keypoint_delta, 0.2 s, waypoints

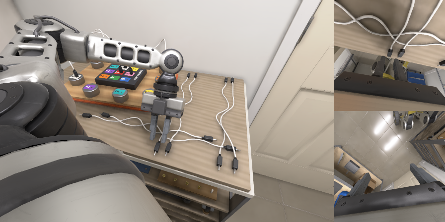R 479 131 -169, 0 100 0, -66 0 75, 110. L -25 359 270, -16 85 -50, 95 0 -30, 24. Base. Head 49 43. Camera 423, 0 69 73, 100 0 0

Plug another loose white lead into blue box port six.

R500500500 L502526506493484478493484478 B500500500 E499500
